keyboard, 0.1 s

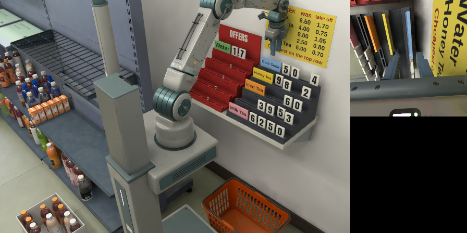R 405 734 1482, 7 100 6, 74 -9 67, 33. Base. Camera 1016, -4 58 81, 100 7 0

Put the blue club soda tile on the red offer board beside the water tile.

> d15 f2 s17
